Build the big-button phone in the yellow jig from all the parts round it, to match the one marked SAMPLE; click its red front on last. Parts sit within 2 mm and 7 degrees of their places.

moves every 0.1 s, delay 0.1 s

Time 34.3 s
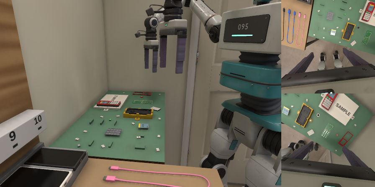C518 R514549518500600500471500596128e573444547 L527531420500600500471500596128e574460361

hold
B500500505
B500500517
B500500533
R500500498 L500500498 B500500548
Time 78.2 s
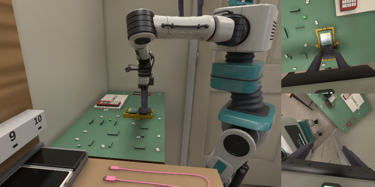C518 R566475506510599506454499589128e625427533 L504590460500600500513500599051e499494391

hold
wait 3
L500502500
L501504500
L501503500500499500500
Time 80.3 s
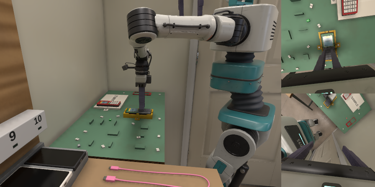C518 R566475506510599506454499589128e625427533 L496587458500600500510500600023e500493388

L447500482500494500500e503499492
L444501482500494500500e501497498
L445504482500494501500
L451507484500494501500
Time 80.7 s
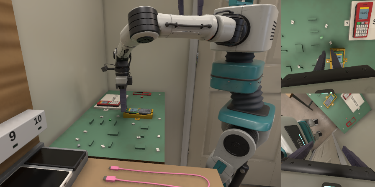C518 R566475506510599506454499589128e625427533 L470588449501600500499500600023e501493386

L465511488500496501500
L480514494500498501500
L491513498
L497509499
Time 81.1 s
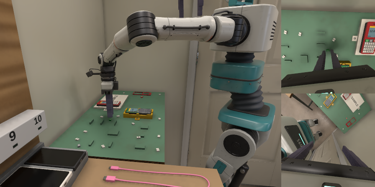C518 R566475506510599506454499589128e625427533 L462593447501600500496500600023e500496389

L500505499
hold
hold
L501505500
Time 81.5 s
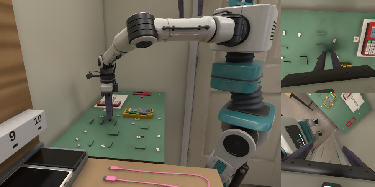C518 R566475506510599506454499589128e625427533 L462594447500600500496500600023e500496389

L501510499500501500500
L501508499
L501504500500501500489
L500502501500500500500
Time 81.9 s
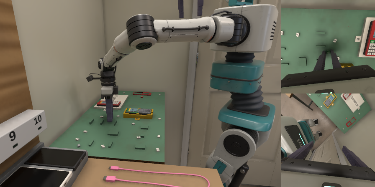C518 R566475506510599506454499589128e625427533 L462597446500600500497500600023e499498390

L500501500500498500500
hold
hold
hold
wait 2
